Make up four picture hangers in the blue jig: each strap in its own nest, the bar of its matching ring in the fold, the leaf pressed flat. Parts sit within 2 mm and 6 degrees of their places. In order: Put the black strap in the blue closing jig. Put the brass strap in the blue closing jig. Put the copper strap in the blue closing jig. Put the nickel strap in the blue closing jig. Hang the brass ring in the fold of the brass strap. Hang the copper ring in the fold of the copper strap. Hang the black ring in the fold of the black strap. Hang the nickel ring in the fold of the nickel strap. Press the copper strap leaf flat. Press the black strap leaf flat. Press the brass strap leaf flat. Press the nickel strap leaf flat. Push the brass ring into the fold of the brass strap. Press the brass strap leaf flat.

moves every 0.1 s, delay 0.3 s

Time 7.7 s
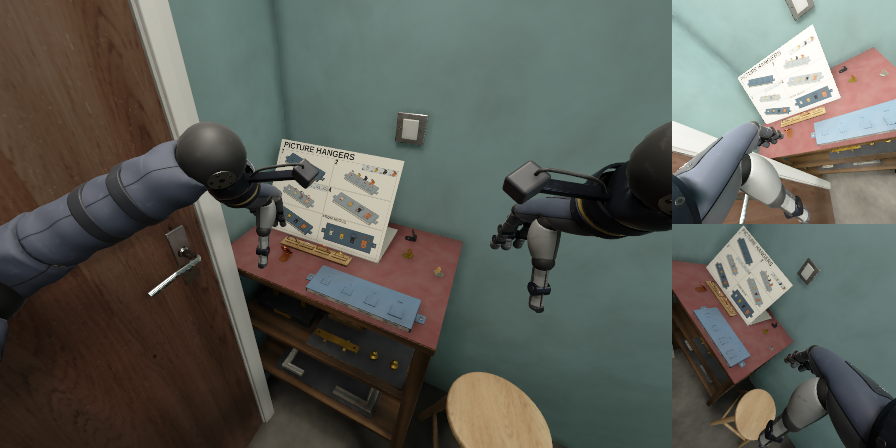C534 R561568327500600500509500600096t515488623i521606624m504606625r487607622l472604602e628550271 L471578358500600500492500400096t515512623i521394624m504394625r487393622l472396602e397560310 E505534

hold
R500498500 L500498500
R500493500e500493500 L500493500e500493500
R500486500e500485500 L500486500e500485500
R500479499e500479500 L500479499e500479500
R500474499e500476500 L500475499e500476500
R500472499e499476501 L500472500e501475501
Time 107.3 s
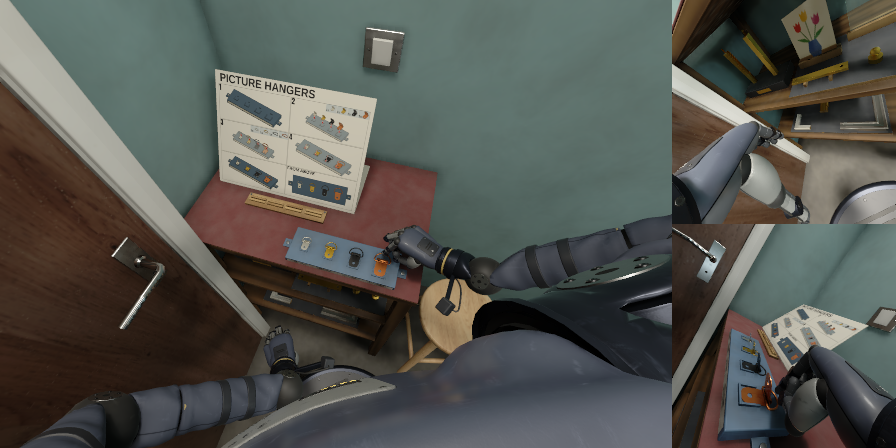C557 R530660334453583529438445556000t521544581i517547624m506544574r490540566l478538560e620575297 L467725288500600500536500407096t515512623i521394624m504394625r487393622l472396602e417623248 E479557

R501501503
R501500503
R501499502i500502501
R500495500
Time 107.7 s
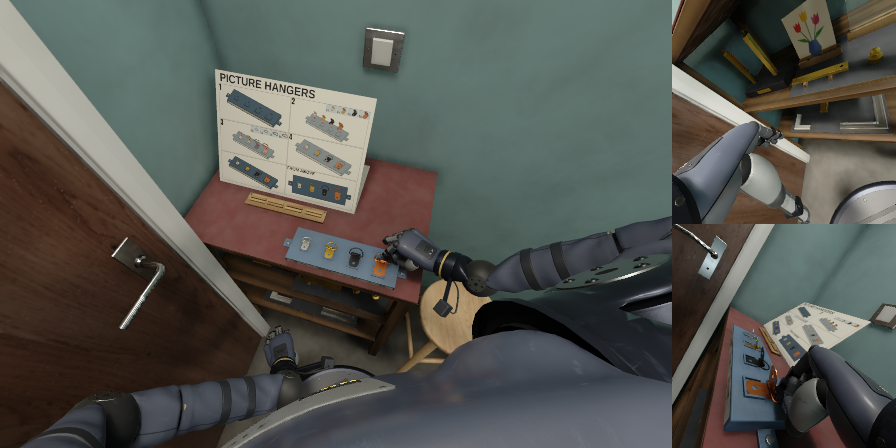C557 R530663334453583529438445556000t521544581i517547624m506544574r490540566l478538560e619577297 L467725288500600500536500407096t515512623i521394624m504394625r487393622l472396602e417623248 E479557

R499491497
R498490493
R497489491
R497489490
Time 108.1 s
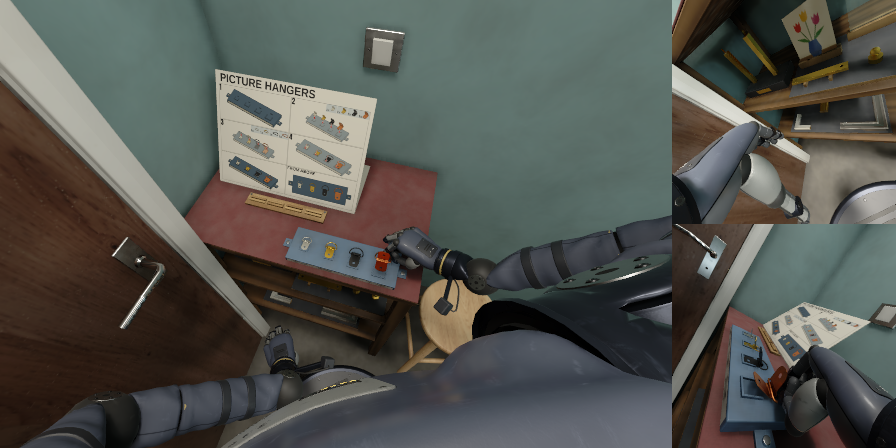C557 R530662335453583529438445556000t521544581i517548624m506544574r490540566l478538560e619576297 L467725288500600500536500407096t515512623i521394624m504394625r487393622l472396602e417623248 E479557

R497491490500499500500
R498497491
R499502493
R499505494
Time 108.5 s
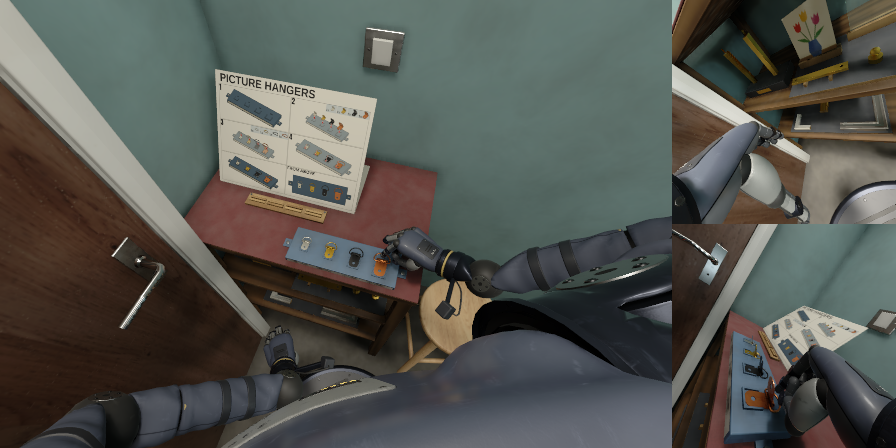C557 R529657331453583529438445556000t521544581i517548625m506544574r490540566l478538560e621573296 L467725288500600500536500407096t515512623i521394624m504394625r487393622l472396602e417623248 E479557

R499505494i500499500
R499506493500500500500
R499508492i500496499
R498510492i501495498
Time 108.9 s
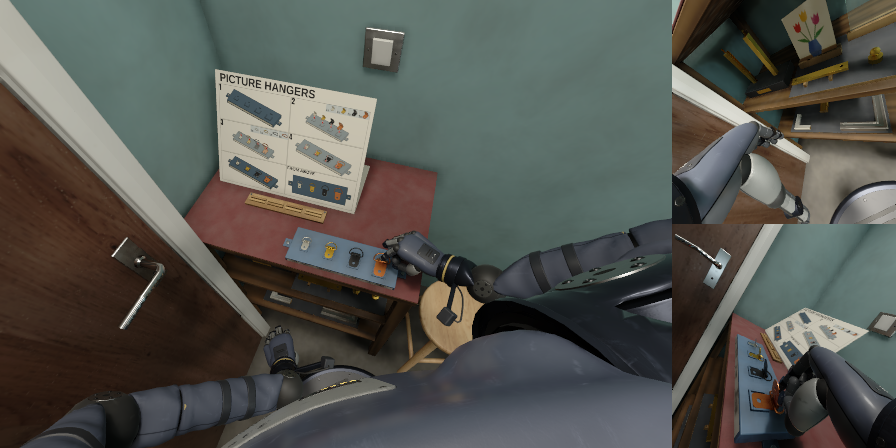C557 R528657328453583529438445556000t521544581i517550625m506544574r490540566l478538560e621573296 L467725288500600500536500407096t515512623i521394624m504394625r487393622l472396602e417623248 E479557

R498511492
R498512493i501491497
R498513494
R499513496i502490497
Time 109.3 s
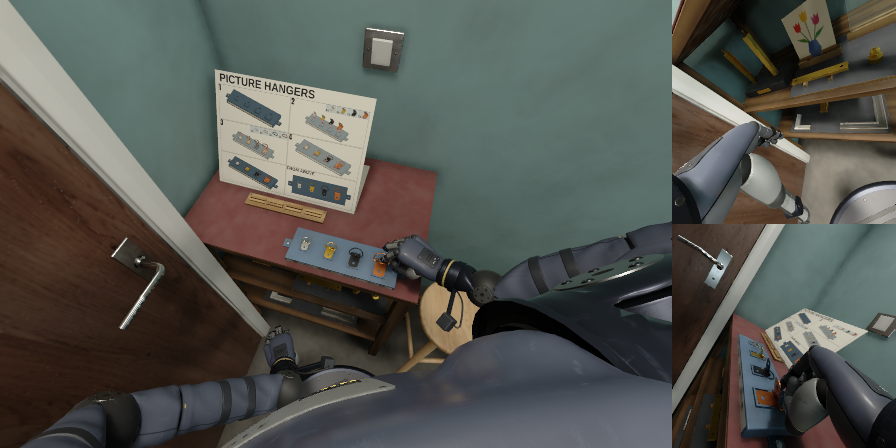C557 R528659327452583530438444556000t521544581i516554626m506544574r490540566l478538560e621574296 L467725288500600500536500407096t515512623i521394624m504394625r487393622l472396602e417623248 E478557

R500513497i502490497
R501514498i502488496
R502514498i501491497
R503514498i501490496
